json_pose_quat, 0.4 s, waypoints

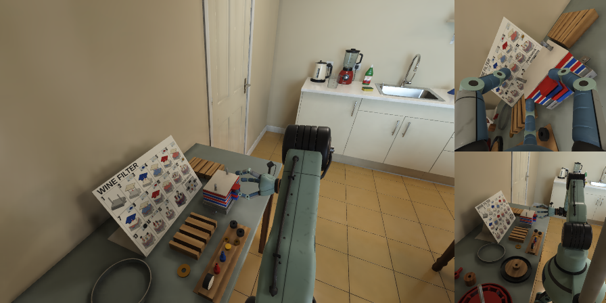R 241 -523 993, 98 3 -18, -18 -8 -98, 71, tips 0 -45 147, 37 21 147, -37 21 147. Base. Head -66 32. Camera 7 128 1578, 35 -77 -53, -91 -41 0
{"arm": {"position": [0.241, -0.523, 0.993], "rotation": [0.444, -0.571, 0.515, -0.460], "gripper": 0.071, "thumb": [0.000, -0.045, 0.147], "index": [0.037, 0.021, 0.147], "middle": [-0.037, 0.021, 0.147]}, "base": [0.000, 0.000, 0.000], "head": [-1.144, 0.561]}

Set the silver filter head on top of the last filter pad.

{"arm": {"position": [0.242, -0.459, 1.019], "rotation": [0.397, -0.656, 0.492, -0.414], "gripper": 0.142, "thumb": [0.000, -0.083, 0.146], "index": [0.072, 0.041, 0.147], "middle": [-0.071, 0.041, 0.146]}, "head": [-1.142, 0.562]}
